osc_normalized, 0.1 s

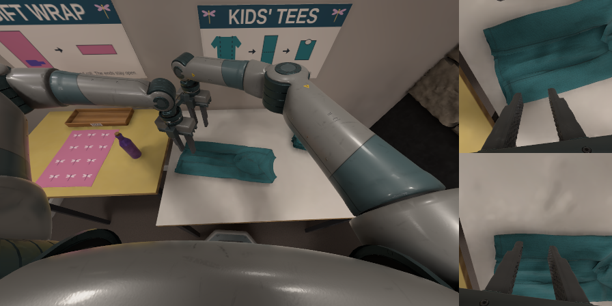R 645 168 144, -1 -5 -100, -20 -98 5, 41. L 490 200 144, -1 -5 -100, -20 -98 5, 42. Base. Head 3 56. Camera 128 5 671, 55 3 -83, 5 -100 0

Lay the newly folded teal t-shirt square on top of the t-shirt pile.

[0.000, 0.000, 0.000, 0.000, 0.000, 0.000, 0.36, 0.000, 0.000, 0.000, 0.000, 0.000, 0.000, 0.35, 0.000, -0.001, 0.057, 0.000, 0.000]
